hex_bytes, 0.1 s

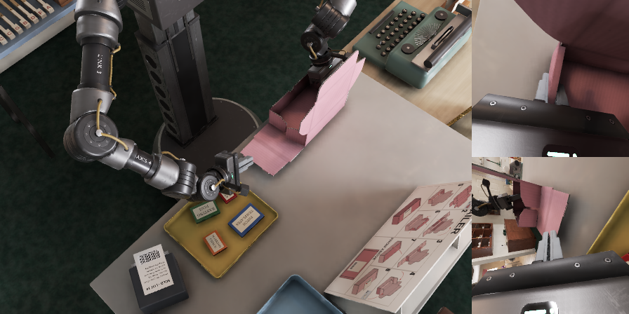R -33 1209 673, 58 50 65, 3 78 -63, 2. L 239 1249 935, 30 89 -35, -66 -7 -74, 9. Camera 1270, -5 87 49, 100 6 0

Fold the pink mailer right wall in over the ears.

82B8A08507BD7F8963F19800800800800800800FFF
